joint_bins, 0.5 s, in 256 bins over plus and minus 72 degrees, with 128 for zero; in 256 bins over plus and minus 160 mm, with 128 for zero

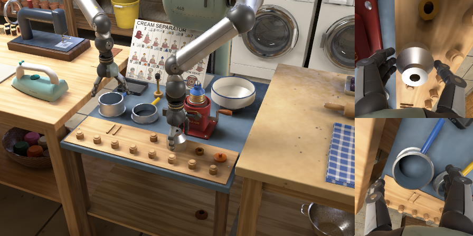R joints 106 49 -124 116 -66 0 29, 457 -264 96, 0 0 -100, -58 82 1, 126, tips 0 -76 145, 23 74 146, 0 74 147, -23 74 146. L joints 97 12 -127 76 -57 15 -20, 591 105 40, -2 0 -100, 100 6 -2, 83, tips 0 54 145, 23 -48 147, 0 -46 147, -23 -48 147. Torso joints 682. Base. Camera 1735 573 1010, -76 -31 -58, -37 93 -1

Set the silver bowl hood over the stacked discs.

128 128 128 128 128 128 128 255 128 128 128 128 128 128 128 128 128 128 128 128 128 128 128 128 128 128 128 125 128 122 128 128 132 128 128 133 128 128 132 128 128 128 128 128
